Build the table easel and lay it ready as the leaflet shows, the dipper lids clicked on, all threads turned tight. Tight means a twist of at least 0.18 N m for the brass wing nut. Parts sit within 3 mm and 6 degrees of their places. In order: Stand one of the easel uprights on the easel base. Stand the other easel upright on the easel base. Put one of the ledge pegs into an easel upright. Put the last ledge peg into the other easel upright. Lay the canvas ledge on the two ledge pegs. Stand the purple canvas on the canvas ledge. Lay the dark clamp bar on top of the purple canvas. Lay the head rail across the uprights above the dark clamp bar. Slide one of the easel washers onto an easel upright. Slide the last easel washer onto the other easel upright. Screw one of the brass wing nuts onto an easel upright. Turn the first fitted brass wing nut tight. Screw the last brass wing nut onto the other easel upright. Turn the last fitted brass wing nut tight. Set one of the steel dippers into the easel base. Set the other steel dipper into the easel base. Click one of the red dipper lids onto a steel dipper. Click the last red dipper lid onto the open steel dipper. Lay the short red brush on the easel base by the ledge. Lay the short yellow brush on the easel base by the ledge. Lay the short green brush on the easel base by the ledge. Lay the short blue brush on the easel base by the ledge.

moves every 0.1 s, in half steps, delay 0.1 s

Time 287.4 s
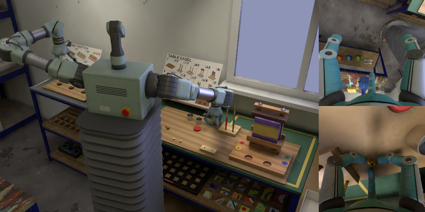C530 R580778667500600500486500599030t500477633i520511632m480511633e576691602 L359671663500600500598500517142t500582647i571459647m429459647e316622608

hold
R501500497
hold
R499502498
R499502498
hold
Rt500505500i496498501m505498500
Ri496498500
Rt500505500i496498500m505498500
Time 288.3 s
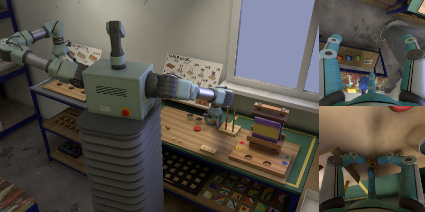C530 R580778667500600500486500599026t500479633i518510633m482510633e576692602 L359671663500600500598500517142t500582647i571459647m429459647e316622608

Rt500504500i495497500m505498500
Rm504497500
Rt500504500i496498500m504497500
Rt500504500i495497500m504497500
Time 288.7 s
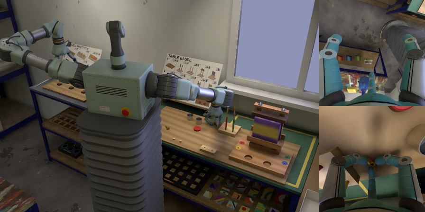C530 R580778667500600500486500599016t500484633i514508633m487508633e576692602 L359671663500600500598500517142t500582647i571459647m429459647e316622608

Rt500504500i500500499m502499500
R501500497t500505500m500501500
Rt500501499i497498498m503499498
Rt500502497i493495496m506497496
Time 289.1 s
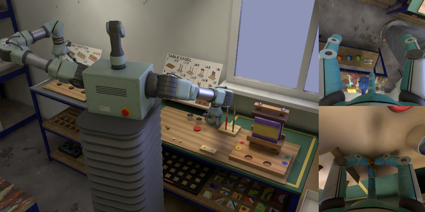C530 R580778667500600500486500599013t500487633i514509633m488507633e576692602 L359671663500600500598500517142t500582647i571459647m429459647e316622608

Rt500503496i490494494m508495494
Rt500504497i491495495m507496495
Rm506498497
Ri493496496
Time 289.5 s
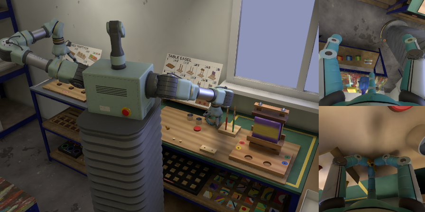C530 R579779667500600500486500599010t500486632i512507632m490505631e576692602 L359671663500600500598500517142t500582647i571459647m429459647e316622608

Ri493495496
hold
hold
R501496497
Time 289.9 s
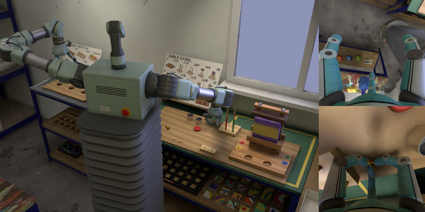C530 R580778667500600500486500599010t500486632i512507632m490505632e576692602 L359671663500600500598500517142t500582647i571459647m429459647e316622608

R501494497
R501488497
R499478498
R499468498
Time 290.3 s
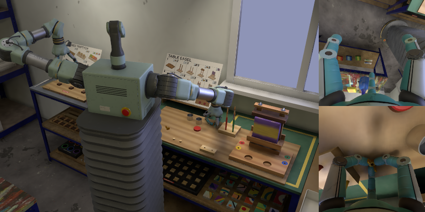C530 R580778667500600500486500599010t500486632i512507633m490505632e577691602 L359671663500600500598500517142t500582647i571459647m429459647e316622608

R499462498
R499466498
R501472497i492494495
R501482497
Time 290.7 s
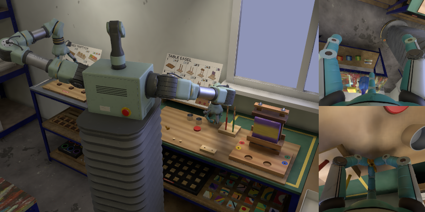C530 R579773667500600500486500599010t500486632i512507633m490505632e578688601 L359671663500600500598500517142t500582647i571459647m429459647e316622608

hold
hold
hold
hold
R498484501500494500500
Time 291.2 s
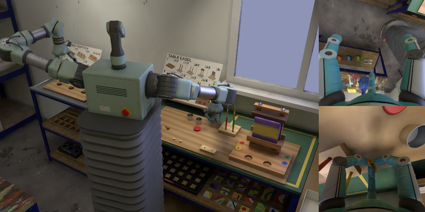C530 R580771667500600500486500599010t500486632i512507633m490505632e579688601 L359671663500600500598500517142t500582647i571459647m429459647e316622608

R496468502500486500500
R495442503500472500500
R496420502500460500500
R498394496500446500500
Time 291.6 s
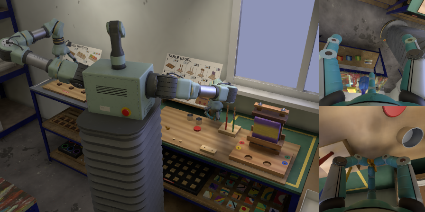C530 R579764668500600500474500597010t500486632i512507633m490505632e581683600 L359671663500600500598500517142t500582647i571459647m429459647e316622608

R503374489500434500500
R512364476500428500500
R522360461498424501500
R533364446498422501500
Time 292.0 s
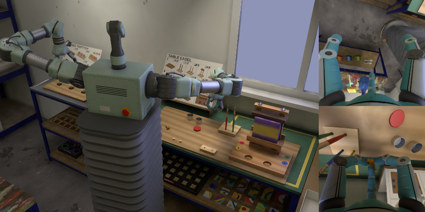C530 R580743665500600501439500580010t500486632i512507633m490505632e587670596 L359671663500600500598500517142t500582647i571459647m429459647e316622608

R541366433498422501500i492494494m505498498
R551376421498422501500
R557382411498422501500
R563392401498422501500
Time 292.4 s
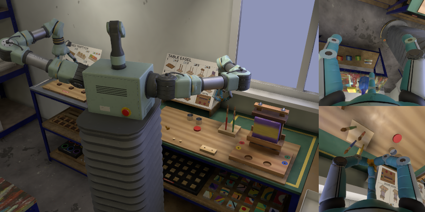C530 R588722654500600500411500546010t500486632i512507633m490505632e592658583 L359671663500600500598500517142t500582647i571459647m429459647e316622608

R568400394498420501500
R572410387500420500500
R574422384500420500500
R576434383498422501500
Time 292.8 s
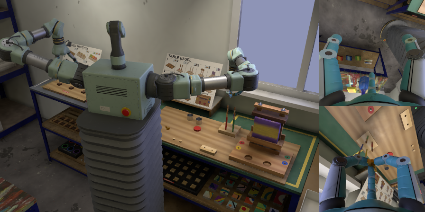C530 R599707636500600500400500503010t500486632i512507633m490505632e595650565 L359671663500600500598500517142t500582647i571459647m429459647e316622608

R576446383497422499500
R576458387497422499500
R572470392500424500500
R563482406498430501500
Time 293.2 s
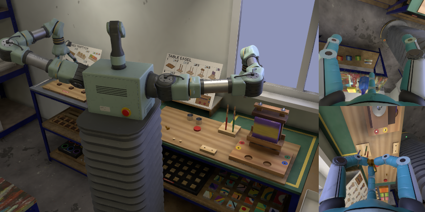C530 R612700617499600500408499461010t500486632i512507633m490505632e594650550 L359671663500600500598500517142t500582647i571459647m429459647e316622608

R553490420500440500500
R538494439499454498500
R525498457499468498500
R514498475499480498500
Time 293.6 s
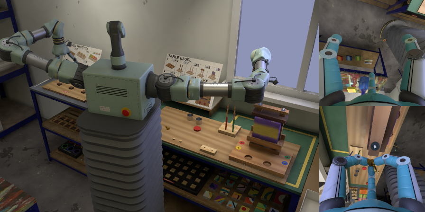C530 R619699606499600500423499436010t500486632i512507633m490505632e593651542 L359671662500600500598500517142t500582647i571459647m429459647e316622608

hold
hold
hold
hold
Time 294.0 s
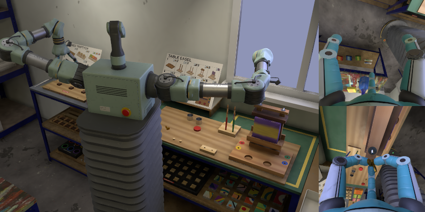C530 R620699605500600499426499433010t500486632i512507633m490505632e593652541 L359671663500600500598500517142t500582647i571459647m429459647e316622608

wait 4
R497496499
R496496500
hold
Rt500504498i492493493m504498497
hold
R499498498
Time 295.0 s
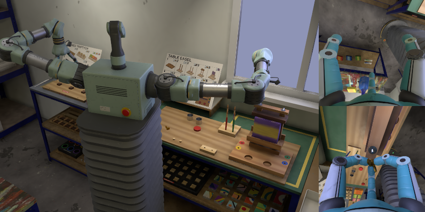C530 R620699605500600499426499433010t500486632i512506632m490505632e593652541 L359671663500600500598500517142t500582647i571459647m429459647e316622608

hold
R501498497
R503498496
R506498494
R511500492
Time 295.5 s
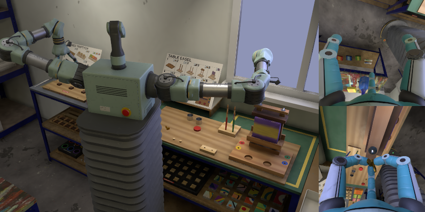C530 R620699605500600499426499433010t500486632i512506632m490504632e593652541 L359671663500600500598500517142t500582647i571459647m429459647e316622608

R516502492
R518502491
R516502492
R512500493
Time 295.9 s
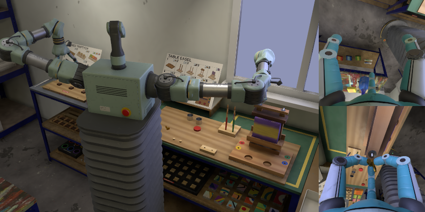C530 R623700604500600499426499433010t500486632i512506632m490504632e593652541 L359671663500600500598500517142t500582647i571459647m429459647e316622608

hold
R503498496
hold
hold
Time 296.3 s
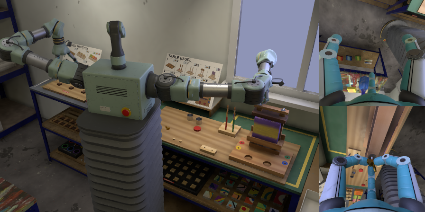C530 R624700603500600499426499433010t500486632i512506632m490504632e593652542 L359671663500600500598500517142t500582647i571459647m429459647e316622608

hold
R498498496
R499502498
R499504498
R499508498
R499508498
R498510496
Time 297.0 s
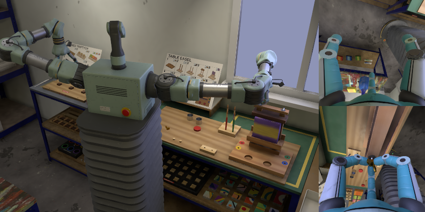C530 R624701603500600499426499433010t500486632i512506632m490504632e593652541 L359671663500600500598500517142t500582647i571459647m429459647e316622608

R498510496
hold
hold
R497500499
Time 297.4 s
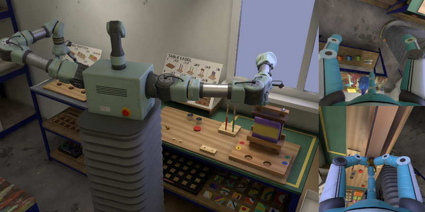C530 R624703603500600499426500433010t500486632i512506632m490504632e593652541 L359671663500600500598500517142t500582647i571459647m429459647e316622608

hold
hold
R499498498
hold
hold
Ri493494494m504500497
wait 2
R499498498500544500500t500506497i490492493m506499497
R499498498500588500500t500507496i489491491m508497496
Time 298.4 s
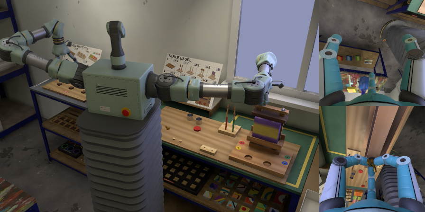C530 R624703603500600499426500433010t500486632i513506632m490505632e593652541 L359671663500600500598500517142t500582647i571459647m429459647e316622608

R500498500500622500500
R500498500501634502500i489492491
R499498498501638502500m507497495
R501498497500640500500
